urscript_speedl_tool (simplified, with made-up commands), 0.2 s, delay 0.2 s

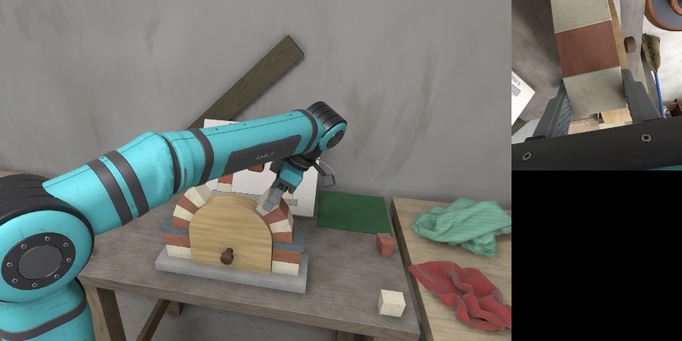R 44 460 703, -45 89 8, -17 0 -99, 50. Base. Camera 696, 1 48 88, 100 -2 0

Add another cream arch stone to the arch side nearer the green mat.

speedl(in_tool([-0.003, 0.001, 0.002, 0.00, 0.00, 0.00]), a=5)
rq_move(96)
set_base([0.000, 0.000, 0.00])
